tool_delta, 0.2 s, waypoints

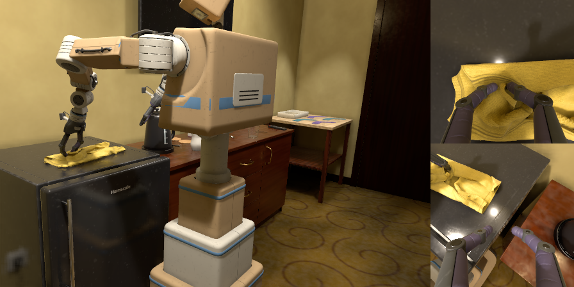R -316 255 1512, -53 85 0, 1 0 100, 33, tips 0 -25 146, 0 24 146. L -560 356 1284, -31 94 14, 41 -1 91, 16, tips 0 16 146, 0 -16 147. Base. Camera 1232, 1 22 98, 100 -5 0

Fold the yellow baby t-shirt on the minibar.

R500500500500500500499t500500500i500500500 L501500497500500500506t500506500i500494500 B500500500
